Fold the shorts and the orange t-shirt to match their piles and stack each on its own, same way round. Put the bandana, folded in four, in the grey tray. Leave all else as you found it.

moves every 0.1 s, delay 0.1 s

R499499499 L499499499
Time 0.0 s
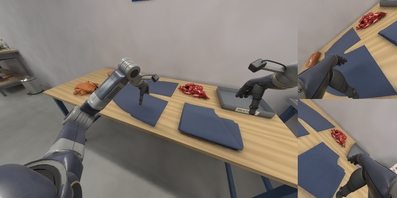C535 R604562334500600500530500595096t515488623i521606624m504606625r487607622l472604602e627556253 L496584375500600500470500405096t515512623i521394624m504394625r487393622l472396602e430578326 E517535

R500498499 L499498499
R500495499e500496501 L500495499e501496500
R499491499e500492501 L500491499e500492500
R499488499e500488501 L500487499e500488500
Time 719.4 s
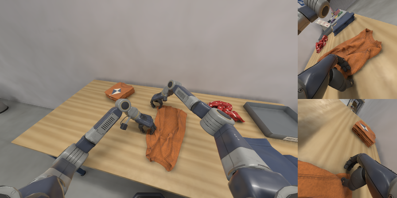C540 R519638391506600497409506542026t515526624i524567626m507567625r490540566l479539559e572583313 L501637336506600499401506511028t515475625i524433626m506433625r490460566l478461560e424614290 E500540

R504502497t500503500i500494499m500495500 L501502499t500494500i500507500m500505500
Rt500503500i500494500m500495500 L501502499t500494500m500505500
R503501497t500503500i500495500m500495500 L502502499t500495500i500506500m500504501
R503501497t499503500i500495500m500495500 L502502499t500494499i500507499m500504500
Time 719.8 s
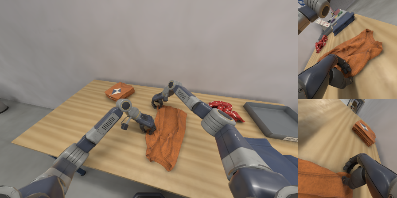C540 R520638390506600497409507542016t516530624i524561625m507561625r490540566l479539559e573583313 L502637336505600499401505511014t515469625i524440626m506439625r490460566l478461560e424614291 E500540

R504502497t500503500i500494500m500495500 L502502499t500494499i500507499m500504500
Rt500503500i500495500m500495500 L502502498500500500500t500495500i500506500m500504501
R504502498t500504500i500494500m500495500 L502502498t500496500i500505500m500503501
R504502497t500504500i499494499m500495500 L502502499t500496500i500506499m500504501
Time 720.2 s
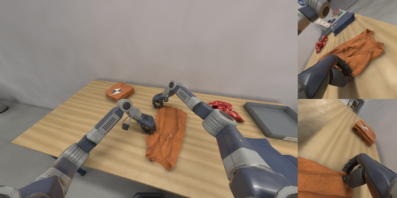C540 R521638390506600497409507542006t515534624i524555626m507555625r490540566l479539559e574584313 L503637336506600500401506511002t515463625i524447626m506445625r490460566l478461560e425614291 E500540

R504502497t500504500i499494499m500495500 L503502499t500494500i500505499m500504501
Rt500504500i500494499m500494500 Lt500493500m500504501
Rt500505500i500495499 Lt500497499i499503499m500505500
Rt500505499i499496499m499497499 Lt501484495i498506498m500505498
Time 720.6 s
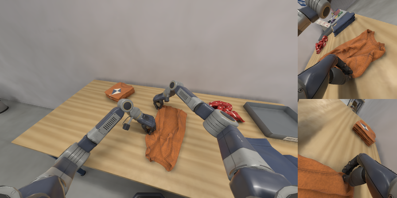C540 R522638389506600497409507542000t515535625i525550626m507550626r490540566l479539559e575584312 L504637336506600500401506511000t515463626i525450626m506449626r490460566l478461560e425614291 E500540

R502503499t502522492i496490496m498489494r500500498l500500499 Lt503468486i495513494m499512493r500500497l501499498
Rt504536483i494483492m497482489r500500497l500500497 Lt506455476i493520490m498518488
Rt506544475i492479489m497478485r500500497 Lt506454474i492521489m498519488r500500497l501499497
R501503499r500500497l501500497 Lr500500497
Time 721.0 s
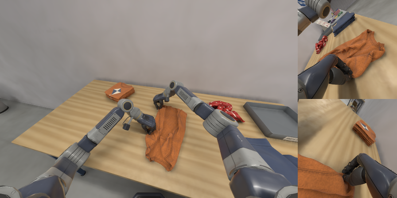C540 R522638389506600497409507542000t515536625i523549625m506549626r490540564l479539557e575584313 L504637336506600500401506511000t514461625i523451625m505450625r490460563l479460558e426614291 E500540

Rt506543476i493479489r500500497 Lr500500497l500500498
Rr500500497l500501498 Lr500500497l500500498
R501502498500500500500r500500497l500500498 Lr500500497l500500498
R501499498501500502500l500500498 L500500499l500499498
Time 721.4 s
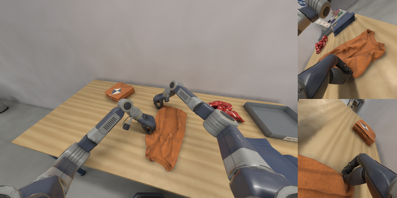C540 R522638389506600497409507542000t515537625i524548625m507549626r490540560l479540554e575584312 L504637336506600500401506511000t515460625i525452625m506450625r490460560l479460555e425614291 E500540

R502495498502500504500r500501497l500501498 L500496499500501501500r500499497l500499498
R503488499503499507500l500501498 L501491498l500499498
R503483499504499510500 L501486498500500501500l500499498
R503483498505499511500r499501499l500501499 L501484498r499499499
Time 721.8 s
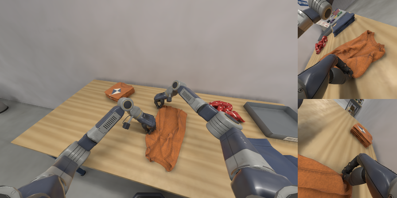C540 R522635389499600501409498541000t516537625i524547625m507549626r491541557l479541552e578586310 L504635335504600499401504512000t515459625i525452625m506450625r490459557l478459552e426613292 E500540

R504485498505499510500 L502484498500500501500
R505487498505499510500r499501499 L503484498500500502500r500498499
R506489497504499511500m497480487r500502499 L504485498500500503500
R507489497504499511500i492481490 L505485498501500503500
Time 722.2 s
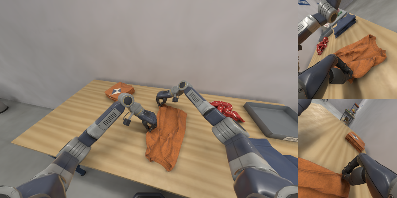C540 R524628389483598508410481539000t516537625i524547625m507547625r490542556l478542551e584590307 L505628335502600499401502512000t515459625i525452625m506450625r490457556l478458551e426609295 E500540

R509490497505499511500 L506485497501500502500
R510491496505499511500 L508485496500500502500
R511492496504500510500 L509486496500500503500
R509494496503500509500 L508488496
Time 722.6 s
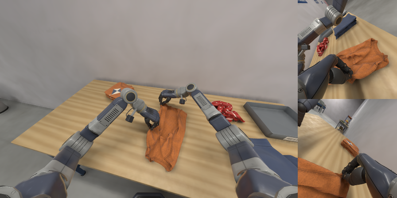C540 R527624388467593514414464536000t516538625i524547625m506547625r490543556l478542551e588596302 L508622334498600500401498512000t515458625i525452625m506450625r490457556l478458551e428605300 E500540

R507496497503499507500e504504495 L505491497500500501500
Re502501498 L502496498
R501499499 L500499499
hold
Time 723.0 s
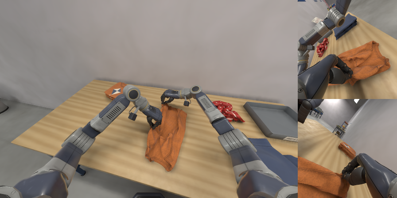C540 R529623388460590517417456534000t516538625i524547625m506547625r490543556l478542551e590598299 L510619333496600500401496512000t515458625i525452625m506450625r490457556l478458551e430602303 E500540

Lm498520487
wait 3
R498500499
hold
R499500498
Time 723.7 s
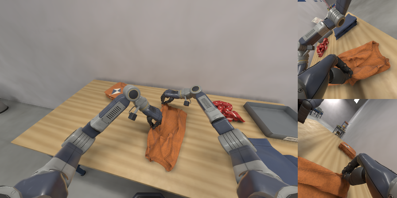C540 R529623388460590517417456534000t516538625i524547625m506547625r490543556l478542551e590598299 L510619333496600500401496512000t515457625i525452625m506450625r490457556l478458551e430602302 E500540

hold
hold
L500499499
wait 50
R503499498501500502500 L503497497501500501500
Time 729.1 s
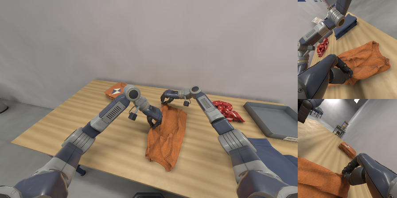C540 R529623388460590517417456534000t516538625i524547625m506547625r490543556l478542551e590599299 L510618333496600500401496512000t515457625i525452625m506450626r490457556l478458551e430602303 E500540

R506498498502500504500 L508495496501500502500
R509498497502500506500 L513494494501500503500e509489509
R511499496503499508500 L516493492501500504500
R512499496503499509500 L518494491501500504500
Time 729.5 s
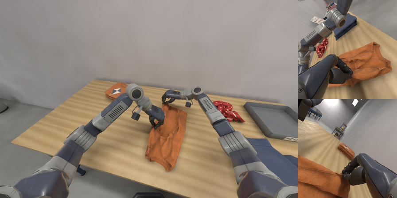C540 R531623387455587519419451533000t516538625i524547625m506547625r490543556l478542551e591601297 L513617332493600501401493512000t515457625i525452625m506450626r490457556l478458551e432600305 E500540

R511499496503499509500 L517496492500500504500
R510500497503500508500 L517498492500500504500
R510501496503500507500 L517500492501500505500
R510502496503500506500 L517502491501500505500
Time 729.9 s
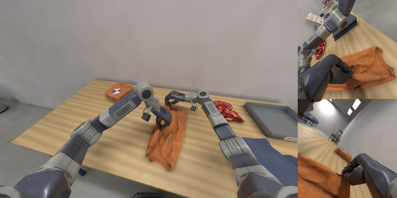C540 R536623386444580522426440530000t516538625i524547625m506546625r490543556l478542551e591605294 L521615329487599501402487512000t515457625i525452625m506450626r490457556l478458551e439596309 E500540

R509504497503500506500 L517505491501500504500
R508506497502500506500 L516507491501500504500
R507506497502499506500 L515509492501500504500
R507507497502500505500 L515510492501500504500
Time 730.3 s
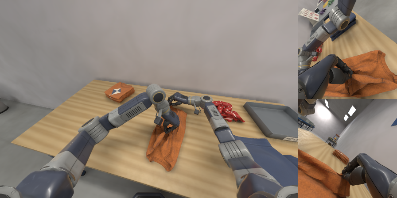C540 R540624385437573526432432528000t516538625i524547625m506546625r490543556l478542551e590608292 L528618326480598503403479512000t515457625i525452625m506450626r490457556l478458551e446593311 E500540

R507508496502500504500 L514511493501500504500
R507508496502500504500 L512512493501499505500
R506508497502500503500 L511513493501500504500e512497501
R504508497501500502500 L508511494501500503500
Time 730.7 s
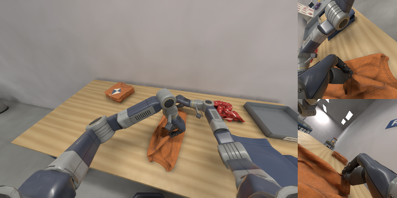C540 R543628385432567528437426525000t516538625i524547625m506546625r490543556l478542551e589609291 L534623323473596503405472511000t515457625i525452625m506450626r490457556l478458551e453593311 E500540

R502505497 L505508496500500502500
R501502498500500501500 L502504497500500501500
hold
L499500499
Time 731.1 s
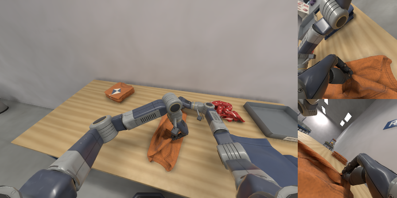C540 R545630384430566528439424525000t516538625i524547625m506546625r490543556l478542551e588610291 L537626321469595504406469511000t515457625i525452625m506450626r490457556l478458551e456592311 E500540

hold
R499499499
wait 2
L499500498
R498500499 L500502498
R497502499 L500504497500500501500
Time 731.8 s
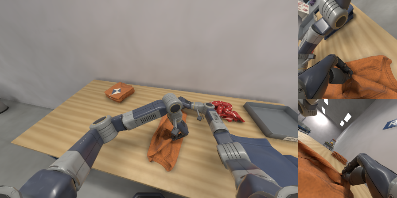C540 R545630384430565528439424525000t516538625i524547625m506546625r490543556l478542551e588610291 L537627321469595504406469511000t515457625i525452625m506450626r490457556l478458551e456592311 E500540

R496503499 L500506496500500502500
R497503499 L500507496
R497502499 L500507497501500501500
R497502499 L500505497501500501500
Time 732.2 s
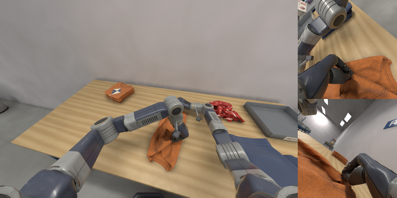C540 R544632384430565528439424525000t516538625i524547625m506546625r490543556l478542551e588610292 L537630320467594504406467511000t515457624i525452625m506449626r490457556l478458551e457593311 E500540

R497502499 L501503497500500501500
L500502498
hold
hold
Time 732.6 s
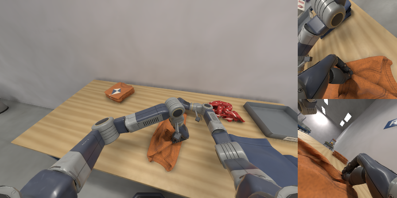C540 R543633384430565528439424525000t516538625i524547625m506546625r490543556l478542551e587610292 L538631320466594504407466511000t515457624i525452625m506449626r490457556l478458551e458594310 E500540

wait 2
Rt505540478i493483491m498482488 Lt506461477i492519490m498519488
Rt503527487i496492496m499492493r500498502l500499501 Lt503476487i496509495m499509493r500502502l500501501
Rt500505497i500509501m500509499r500499504l500499503 L500499499t501500497i499492500m500494498r500502506l501503504
Rt499492500i500511500m500517501r500498509l501498507 Lt501515500i500487500m501486500r500503507l500501506
Rt499488501i500514500m500517501l501498507 Lt501518501i499484500m501486500r500501504l500501504
